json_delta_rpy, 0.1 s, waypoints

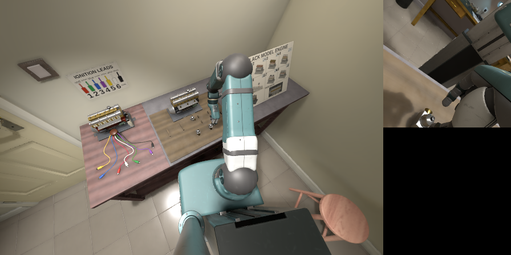R 461 -53 958, -1 12 -99, -100 -5 0, 19, tips 15 23 125, 15 71 126, 6 43 74. Base. Head -9 60. Camera 6 162 1709, 49 -8 -87, -16 -99 0

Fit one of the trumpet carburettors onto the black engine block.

{"arm": {"position": {"x": -0.1, "y": -0.9, "z": 3.8}, "rotation": {"roll": 0.1, "pitch": -0.1, "yaw": 0.3}, "grip": 0.21, "thumb": {"thumb_x": 0.1, "thumb_y": 0.1, "thumb_z": 0.0}, "index": {"index_x": 0.0, "index_y": -0.3, "index_z": 0.0}, "middle": {"middle_x": 0.0, "middle_y": 0.1, "middle_z": 0.2}}, "base": {"forward": -0.2, "left": 0.0, "turn_left": 0.1}}
